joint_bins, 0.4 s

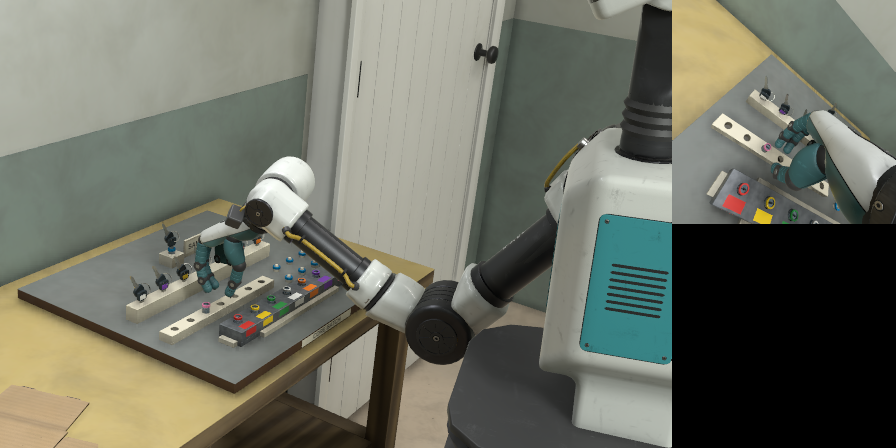R joints 33 5 90 -4 -85 13, 589 -286 83, -1 0 -100, 96 -26 -1, 21, tips 15 29 124, 24 65 126, 6 65 126, -10 40 66, -21 39 60. Torso joints 342. Base. Camera 79 1024 773, 23 -90 -38, -96 -28 9

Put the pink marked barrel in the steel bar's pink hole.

129 122 110 121 145 132 57 128 128 128 128 128 128 128 128 128 128 128 128 128 128 128 128 128 128 128
